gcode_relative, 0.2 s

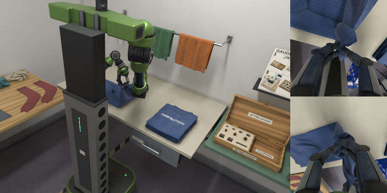R 523 48 1004, 0 1 -100, -22 -98 -1, 0, tips 0 -7 146, 12 9 146, -12 10 147. L 326 57 1004, 0 1 -100, 16 -99 -1, 1, tips 0 15 144, 12 -3 147, -12 -3 146. Base. Camera -882 -820 1854, 74 41 -53, 53 -85 8

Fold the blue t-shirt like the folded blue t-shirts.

T1 G91 G1 X0.1 Y1.9 Z0.0 A-0.3 B-0.1 C0.0 S0.0
T2 G91 G1 X0.2 Y1.8 Z-0.2 A0.0 B0.0 C0.0 S0.0
M100 (base) 0.8 38.5 0.0
